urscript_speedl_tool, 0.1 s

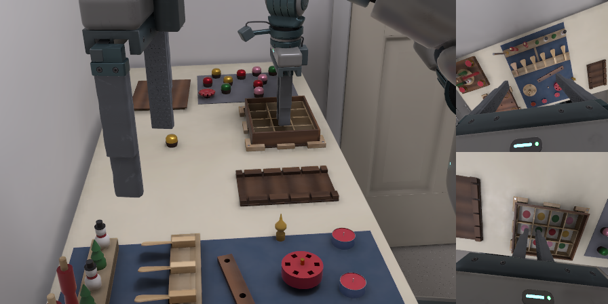R 108 517 1102, 0 100 0, -6 -1 100, 20. L -88 260 492, 0 100 0, 12 0 99, 128. Base. Camera 563, -1 48 88, 100 3 0

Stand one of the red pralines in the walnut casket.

speedl(in_tool([0.087, 0.166, -0.056, 0.00, 0.00, 0.00]), a=5) # right
rq_move(216) # right
speedl(in_tool([-0.001, -0.005, 0.001, 0.00, 0.00, 0.00]), a=5) # left
rq_move(0) # left
set_base([0.000, 0.000, 0.00])
